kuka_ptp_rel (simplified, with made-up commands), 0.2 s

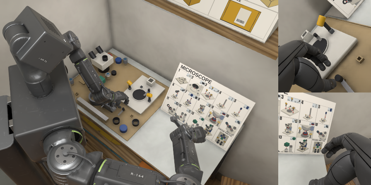R joints 84 39 -115 102 34 -41 102, 550 -92 270, 0 31 -95, 100 -1 0, 55, tips 13 6 104, 20 73 105, 5 73 106, -8 34 55, -18 32 50. L joints 30 59 -96 102 -16 -59 119, 360 308 63, 7 4 -100, -94 -33 -8, 25, tips 13 -21 105, 20 -58 106, 6 -58 105, -8 -34 56, -18 -33 50. Torso joints 928. Base. Camera 149 -554 1278, 21 59 -78, 94 -34 0

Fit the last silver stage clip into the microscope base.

R: PTP_REL {A1 0.01, A2 0.03, A3 0.01, A4 0.06, A5 -0.03, A6 -0.03, A7 0.02}
R: GRIP(54.6)
L: PTP_REL {A1 0.00, A2 0.07, A3 -0.08, A4 0.18, A5 -0.06, A6 -0.13, A7 0.06}
L: GRIP(24.9)
